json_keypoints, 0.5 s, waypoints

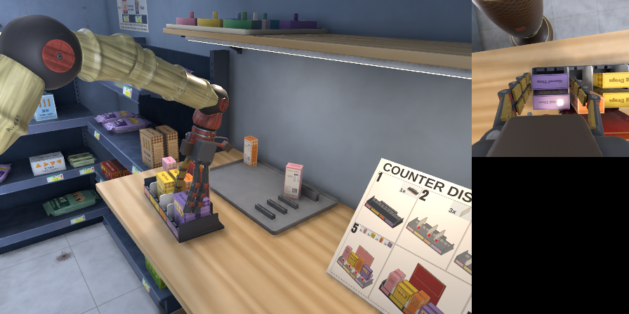R 543 116 100, -31 6 -95, 20 98 -1, 88. Base. Camera 102 -551 565, 63 67 -39, 73 -68 2
{"arm": {"points": [580.9, 108.8, 214.2, 532.6, 62.8, 100.7, 554.4, 168.8, 100.1]}, "base": [0.0, 0.0, 0.000]}

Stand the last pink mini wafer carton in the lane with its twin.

{"arm": {"points": [588.6, 97.4, 268.1, 542.6, 63.7, 154.3, 560.5, 147.0, 154.2]}, "base": [-0.1, -0.1, 0.000]}
